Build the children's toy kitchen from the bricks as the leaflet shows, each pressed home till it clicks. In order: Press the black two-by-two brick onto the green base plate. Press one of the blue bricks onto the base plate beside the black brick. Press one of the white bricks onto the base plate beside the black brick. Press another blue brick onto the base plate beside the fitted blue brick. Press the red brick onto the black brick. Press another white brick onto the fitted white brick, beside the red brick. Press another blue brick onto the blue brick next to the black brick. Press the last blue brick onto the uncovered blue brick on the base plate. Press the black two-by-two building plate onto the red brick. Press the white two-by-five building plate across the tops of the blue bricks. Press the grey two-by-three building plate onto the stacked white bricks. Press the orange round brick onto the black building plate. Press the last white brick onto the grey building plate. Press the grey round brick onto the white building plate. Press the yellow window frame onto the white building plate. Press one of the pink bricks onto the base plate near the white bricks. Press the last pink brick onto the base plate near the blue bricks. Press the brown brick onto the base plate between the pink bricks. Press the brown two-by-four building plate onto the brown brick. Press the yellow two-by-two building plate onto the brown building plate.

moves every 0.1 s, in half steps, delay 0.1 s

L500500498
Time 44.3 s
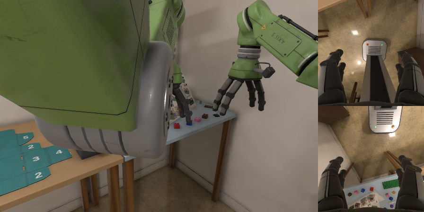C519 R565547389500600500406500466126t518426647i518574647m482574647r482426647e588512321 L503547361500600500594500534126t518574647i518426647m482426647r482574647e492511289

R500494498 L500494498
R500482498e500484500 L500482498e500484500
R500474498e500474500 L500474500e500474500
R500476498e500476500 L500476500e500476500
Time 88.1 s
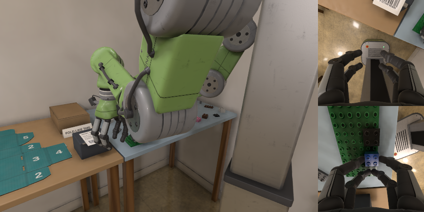C519 R479609446500600498557499418029t519480645i518525646m482507647r482493647e549534415 L464580388500600500554500584042t518529647i518471647m482471647r482529647e501526321

Rt500491500i500507500m500512500r500488500
Rt500491500i500508500m500517500r500483500
Rt500494501i500505500m500516501r500484501
Rt500499501i500500501
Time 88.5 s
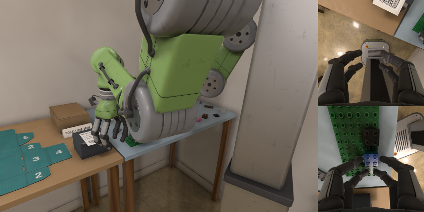C519 R479609445499600498557499418044t519471646i518531646m482519646r482481646e549534415 L464580388500600500553500584042t518529647i518471647m482471647r482529647e501525321

Rt500502501i500497500
Rt500503500i500496500m500502500r500498500
Ri500496500
R501492498i500497500m500501500
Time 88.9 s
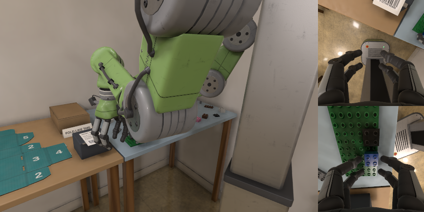C519 R479609445499600498557499418040t519473646i518529646m482526647r482474647e549534415 L464580388500600500553500584042t518529647i518471647m482471647r482529647e501525321

R501480498
R503462500
R504448498
R510446488
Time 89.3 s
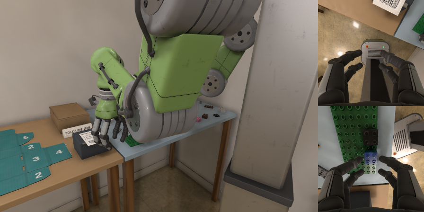C519 R480603445499600498557499418038t519473646i518527646m482526647r482474647e550532414 L464580388500600500553500584042t518529647i518471647m482471647r482529647e501525321

R516454480503500500500
R518470481
R514484483501500498500
R509494489
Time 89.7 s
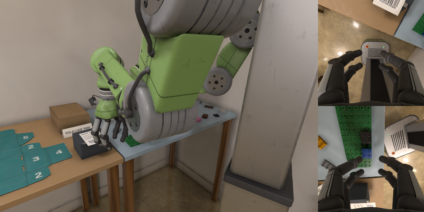C519 R483595442499600500557500418038t519473646i518527646m482526647r482474647e555531412 L464580388500600500553500584042t518529647i518471647m482471647r482529647e501525321

R504496495
hold
hold
hold
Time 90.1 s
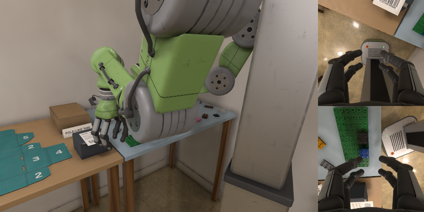C519 R484594441500600500557500418038t519473646i518527646m482526647r482474647e555531412 L464580388500600500553500584042t518529647i518471647m482471647r482529647e501525321

B500497499
B499489496
R502500501 B498479492
B498468488
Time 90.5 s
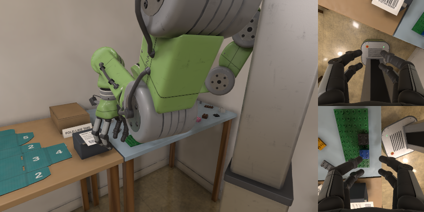C519 R485594443500600500557500418038t519473646i518527646m482526647r482474647e558531415 L465580390500600500554499584042t518529647i518471647m482471647r482529647e504525325

B497458485
B496450482
B495445480
B495442479
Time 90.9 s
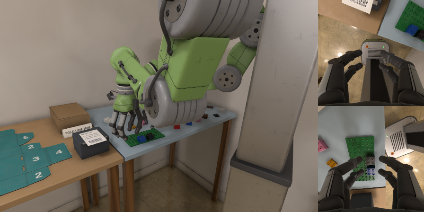C519 R499594459500600500553500415038t519473646i518527646m482526647r482474647e569531426 L477580407500600500558500582042t518529647i518471647m482471647r482529647e511526338

B495441479
B495442479
B495446480
B495452482
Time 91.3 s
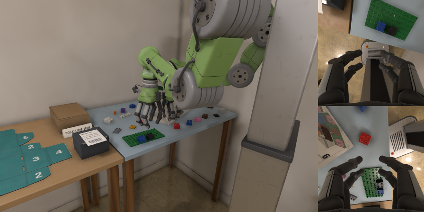C519 R521594481500600500548500412038t519473646i518527646m482526647r482474647e588531444 L496580431500600500563500578042t518529647i518471647m482471647r482529647e525525360

B496459485
B498468488
B499478492
B499490496
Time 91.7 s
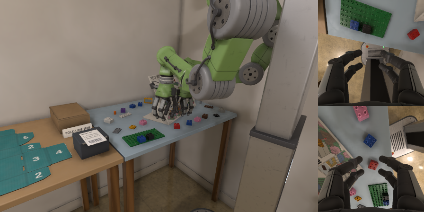C519 R539594498499600499543500410038t519473646i518527646m482526647r482474647e605531458 L512580449500600500566501575042t518529647i518471647m482471647r482529647e538525377

hold
hold
hold
hold
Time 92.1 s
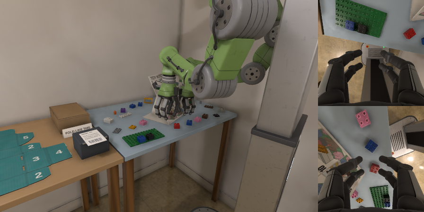C519 R540594498500600500543500410038t519473646i518527646m482526647r482474647e606531458 L512580449500600500567500574042t518529647i518471647m482471647r482529647e538525377

hold
hold
hold
hold
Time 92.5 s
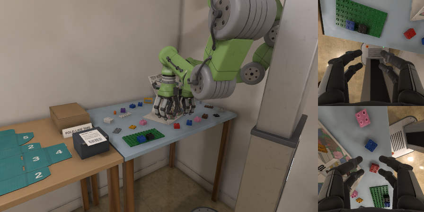C519 R540594499500600500543500410038t519473646i518527646m482526647r482474647e606531458 L512580450500600500567500574042t518529647i518471647m482471647r482529647e538525377

hold
hold
hold
R503500506500502500500t500498500i500502500m500503500r500497500 L495498501
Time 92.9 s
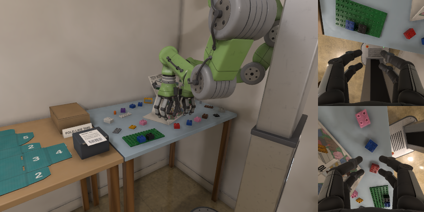C519 R540594498500600500543500410038t519473646i518527646m482526647r482474647e606531458 L512580449500600500567500574042t518529647i518471647m482471647r482529647e538525377

R504500516500506500500 L485498503
R506498529500514500500 L467498504
R507498543500520500500 L451496509
R509500561500526500500 L432494514
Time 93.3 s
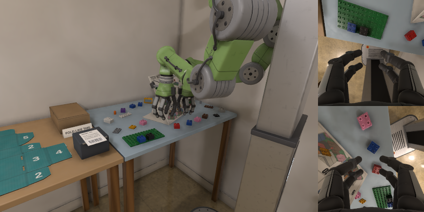C519 R541594503500600499536500407041t519471646i518529647m482529647r482471647e603531459 L507580450500600500567500574042t518529647i518471647m482471647r482529647e537525381

R511500573500532500500 L416494514
R513500581501534498500 L406494515
R518500584503536499500 L402494518
R530500580503536499500 L402492518
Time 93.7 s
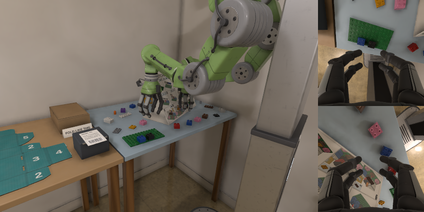C519 R543594519500600499513499401041t519471646i518529647m482529647r482471647e596531465 L489579453501600500567499574042t518529647i518471647m482471647r482529647e531525392

R542498575501538498500 L403492516
R553498568500538500500 L411492514
R563498559502536501500 L421492513
R575498554503534499500 L434494511
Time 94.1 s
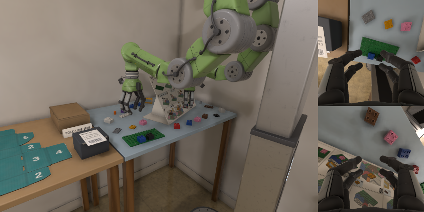C519 R553594536499600499485499401041t519471646i518529647m482529647r482471647e594531471 L468577457501600500567500575042t518529647i518471647m482471647r482529647e519523403

R584498546501530498500 L449496508
R594498529501520498500 L465496505
R602498510 L478496501
R607500494501502498500 L489496498
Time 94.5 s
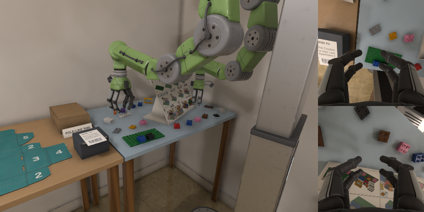C519 R572594544499600499467499406041t519471646i518529647m482529647r482471647e597531471 L458577459501600500567500574042t518529647i518471647m482471647r482529647e514521407

R605500482 L497498498
R596500470
R583498464
R562498460
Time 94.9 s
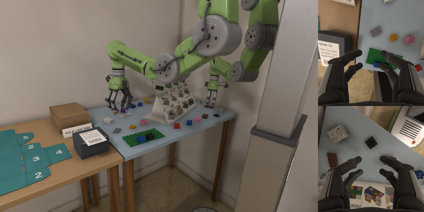C519 R594594541499600500466499406041t519471646i518529647m482529647r482471647e600531463 L457577459500600500567500574042t518529647i518471647m482471647r482529647e513521407

R544500459
R528500468
R516500477
R508500486
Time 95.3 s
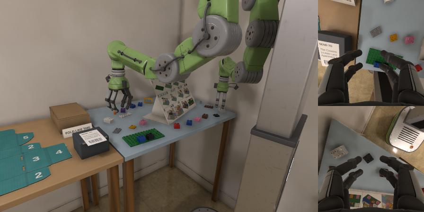C519 R602594534499600500466500406041t519471646i518529647m482529647r482471647e600531456 L457577459500600500567500574042t518529647i518471647m482471647r482529647e513521407

R504498493
hold
R501500498
hold
hold
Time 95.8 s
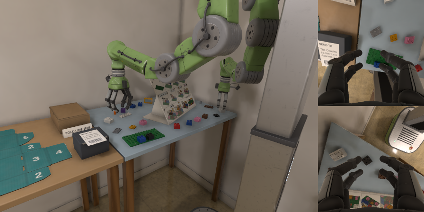C519 R603594532500600500466500406041t519471646i518529647m482529647r482471647e600530456 L457577459500600500567500574042t518529647i518471647m482471647r482529647e513521407

hold
hold
R499498497
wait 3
B502498501
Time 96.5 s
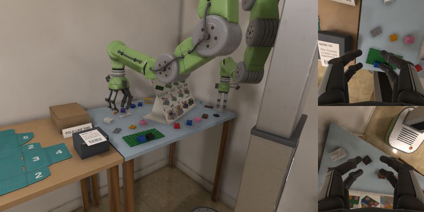C519 R603594532500600500466500406041t519471646i518529647m482529647r482471647e600530455 L457577459500600500567500574042t518529647i518471647m482471647r482529647e513521407

B508491505
B516481510
B525471516
B532462520
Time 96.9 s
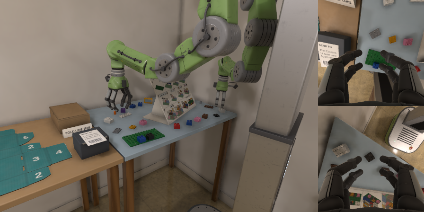C519 R600593541500600501469500405041t519471646i518529647m482529647r482471647e599530466 L456576463500600501565499576042t518529647i518471647m482471647r482529647e513521415

L502502513497500501500 B537456523
B539453524
B541452525
B540454525
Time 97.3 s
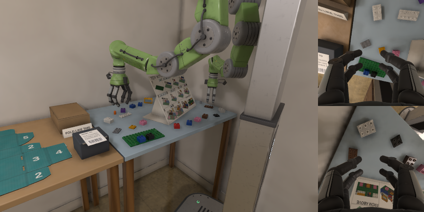C519 R591595570500600499476499403041t519471646i518529647m482529647r482471647e595530493 L453577483500600499559501581042t518529647i518471647m482471647r482529647e514521436

B537457523
B531463520
B525470516
B517479511
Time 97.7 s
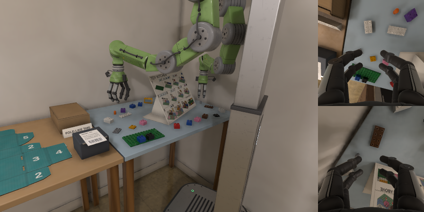C519 R582595590500600499482499402041t519471646i518529647m482529647r482471647e591530511 L449577495500600499554501584042t518529647i518471647m482471647r482529647e513521450

R502496491 B509489505
hold
hold
hold
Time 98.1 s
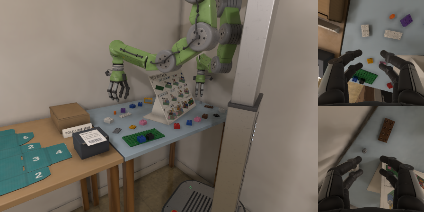C519 R580595595500600499483499401041t519471646i518529647m482529647r482471647e590530518 L448577498500600499553501585042t518529647i518471647m482471647r482529647e513521456

hold
hold
hold
hold
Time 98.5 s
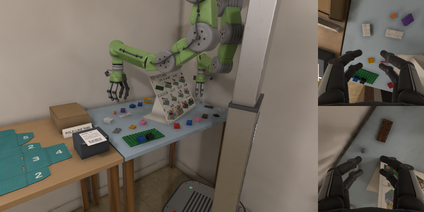C519 R579594595500600500483500401041t519471646i518529647m482529647r482471647e590530518 L448577498500600499553501585042t518529647i518471647m482471647r482529647e512521456

hold
hold
hold
hold
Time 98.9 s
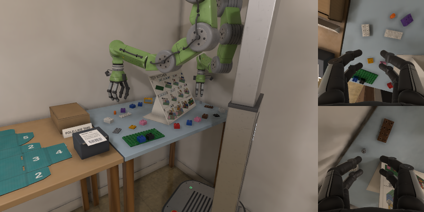C519 R580594595500600500483500401041t519471646i518529647m482529647r482471647e590530518 L448577498500600500553501585042t518529647i518471647m482471647r482529647e513521456

hold
hold
hold
hold
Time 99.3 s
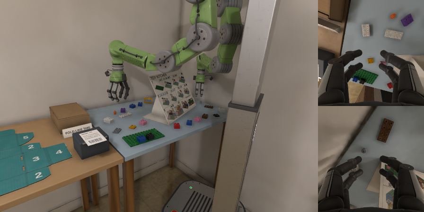C519 R579594595500600500483500401041t519471646i518529647m482529647r482471647e590530519 L448577498500600499553501585042t518529647i518471647m482471647r482529647e513521456

hold
hold
hold
hold
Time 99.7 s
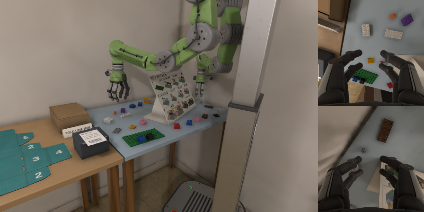C519 R580594595500600500483500401041t519471646i518529647m482529647r482471647e590530518 L448577498500600499553501585042t518529647i518471647m482471647r482529647e513521456

L502498501
hold
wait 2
L498504499
L493512499500498500500
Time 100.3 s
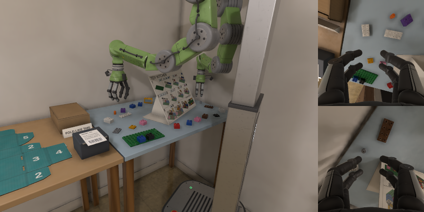C519 R579594595500600500483500401041t519471646i518529647m482529647r482471647e590530518 L448577498500600499553501585042t518529647i518471647m482471647r482529647e512521457

L483522502
L475534505500496500500
L465546508502494501500
L458556507502494501500
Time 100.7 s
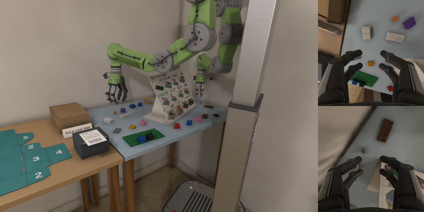C519 R580594595500600500483500401041t519471646i518529647m482529647r482471647e590530518 L444583499500600499551501586042t518529647i518471647m482471647r482529647e508522459

L458556507502494501500
L462552508502494501500
L469546506502494501500
L476538504
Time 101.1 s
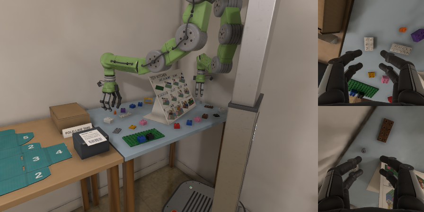C519 R579594595500600500483500401041t519471646i518529647m482529647r482471647e590530518 L436594501501600499548500588042t518529647i518471647m482471647r482529647e501522462

L485526503
L492516501502498501500
L497508500
hold
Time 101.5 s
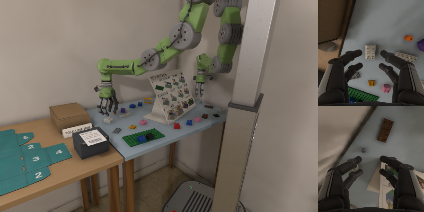C519 R579594595500600500483500401041t519471646i518529647m482529647r482471647e590530518 L431601502501600500545500589042t518529647i518471647m482471647r482529647e496521464

hold
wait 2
L500504497
L500510497
L500520497499502502500
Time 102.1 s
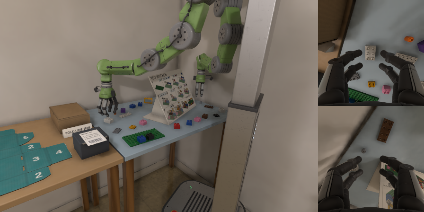C519 R579594595500600500483500401041t519471646i518529647m482529647r482471647e590530518 L431601502500600500545500589042t518529647i518471647m482471647r482529647e496521464

L500528497
L501530498
L498528499502500501500
L501522498
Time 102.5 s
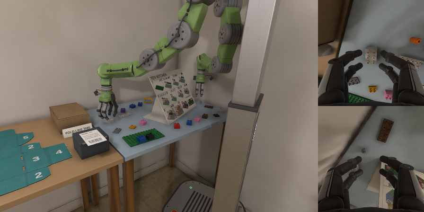C519 R579594595500600500483500401041t519471646i518529647m482529647r482471647e590530518 L431607502500600499546501589042t518529647i518471647m482471647r482529647e495521465

L501512498t500497500i500503500m500503500r500497500
L501506498t500495500i500505500m500505500r500495500
Lt500495500
Lt500495500i500505500m500505500r500495500
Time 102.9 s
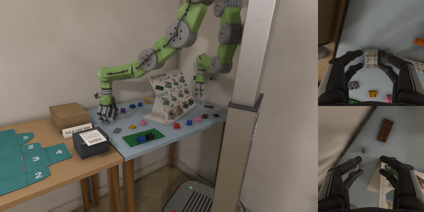C519 R579594595500600500483500401041t519471646i518529647m482529647r482471647e590530518 L431610501500600500546500589035t518526647i518474646m482474646r482526646e494521465

Lt500495500i500505500m500505500r500495500
Lt500495500i500505500m500505500r500495500
Lt500499500i500502500m500501500r500499500
Lt500489496i500517494m500517494r500484494
L501500498t500478490i500532485m500531485r500469485
Lt500471485i500540477m500540477r500460477
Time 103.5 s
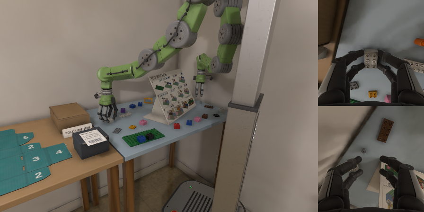C519 R579594595500600500483500401041t519471646i518529647m482529647r482471647e590530518 L431610501499600500546500589027t518521647i518478646m482479646r482521646e494521465

L501498498i500539478m500539479r500461479
L501492498
L501486498t500473487
L501478498
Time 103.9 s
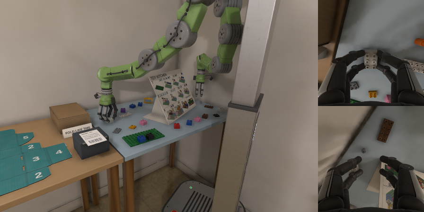C519 R579594595500600500483500401041t519471646i518529647m482529647r482471647e590530518 L431610501499600500546500589025t518520646i518479646m482479646r482520645e494521465

L504472498
L503466500
L501468498
L501476498
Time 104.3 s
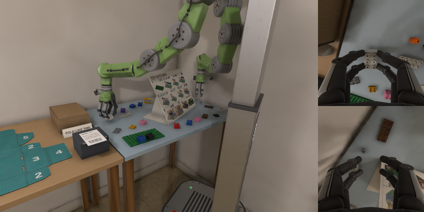C519 R579594595500600500483500401041t519471646i518529647m482529647r482471647e590530518 L431604502499600500546500589025t518520646i518479646m482479646r482520645e496521464

L501486498
hold
hold
hold
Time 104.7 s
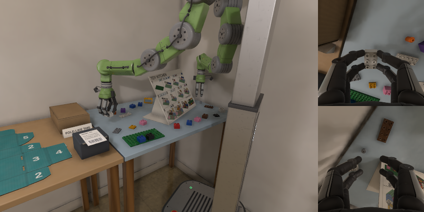C519 R579594595500600500483500401041t519471646i518529647m482529647r482471647e590530518 L431601502499600500546500589025t518520646i518479646m482479646r482520645e496521464

L509498495500496500500
L519496490500492500500
L532496483500488500500
L547494474500482500500
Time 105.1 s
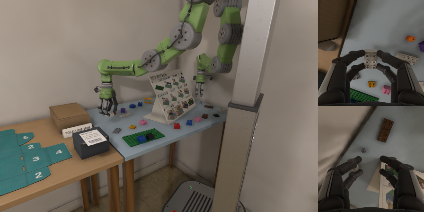C519 R579594595500600500483500401041t519471646i518529647m482529647r482471647e590530518 L432601501500600500544500590025t518520646i518479646m482479646r482520645e498522463

L565494465500474500500
L578492459500468500500
L587492455501464498500
L589494452500462497500
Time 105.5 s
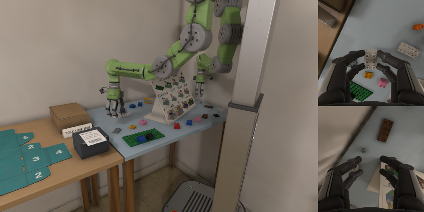C519 R580594595500600500483500401041t519471646i518529647m482529647r482471647e590530518 L448599493499600500523500597025t518520646i518479646m482479646r482520645e517529452

L589494452498462499500
L589494452498462499500
L591494453498462499500
L591494453501462498500
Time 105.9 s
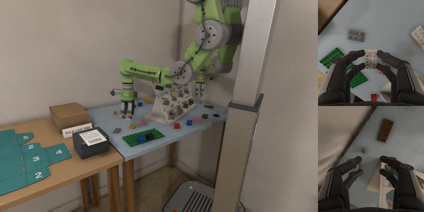C519 R580594595500600500483500401041t519471646i518529647m482529647r482471647e590530519 L464598484499600500499500600025t518520646i518479646m482479646r482520645e531531444

L589492452501464498500
L590492450498464499500
L591494453498464499500
L588498453500462497500
